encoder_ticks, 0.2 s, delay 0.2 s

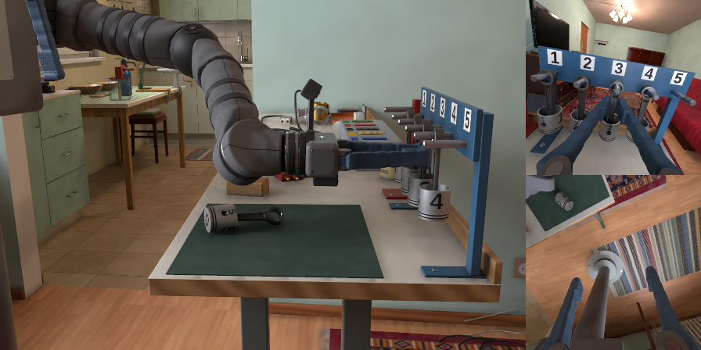R joints 109 37 -84 118 -110 121 -149, 400 -115 1125, 0 0 -100, 19 -98 0, 124. L joints 81 10 -113 56 25 -87 -38, 855 188 1001, 90 43 -1, 43 -90 0, 10. Camera 1047 -579 1165, -49 84 -24, 86 50 -2
3285,2472,1091,3395,799,3421,358,124,2967,2160,760,2680,2330,1056,1613,10

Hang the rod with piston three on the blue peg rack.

3285,2472,1091,3395,799,3421,358,124,2967,2160,760,2680,2329,1056,1613,21
